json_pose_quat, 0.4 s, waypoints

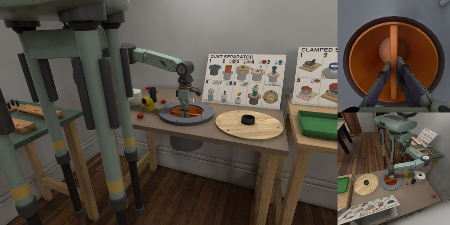R 385 -398 -4, 0 0 -100, -90 43 0, 13. Base. Camera -599 -297 437, 92 -1 -40, -3 -100 -5
{"arm": {"position": [0.385, -0.398, -0.004], "rotation": [0.001, 0.533, -0.846, 0.000], "gripper": 0.013}, "base": [0.000, 0.000, 0.000]}

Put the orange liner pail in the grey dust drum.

{"arm": {"gripper": 0.042}}
